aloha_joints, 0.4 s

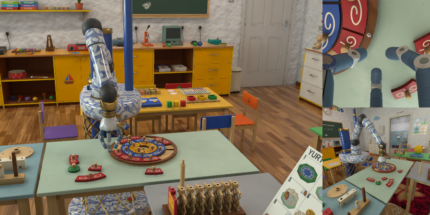R joints 16 44 19 108 -24 33 89, 484 -11 814, -1 0 -100, 33 -94 -1, 32, tips 0 -24 146, 21 12 147, -21 12 147. Torso joints 532. Base. Camera 1974 -112 1480, -93 21 -31, 21 98 1
[0.282, 0.762, 0.325, 1.894, -0.412, 0.580, 1.545, 0.23, 0.000, -0.024, 0.146, 0.021, 0.012, 0.147, -0.021, 0.012, 0.147, 0.532, 0.000, 0.000, 0.000]

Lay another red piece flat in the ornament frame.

[0.223, 0.845, 0.143, 1.668, -0.183, 0.663, 1.959, 0.23, 0.000, -0.023, 0.146, 0.021, 0.012, 0.147, -0.021, 0.012, 0.147, 0.532, 0.000, 0.000, 0.000]
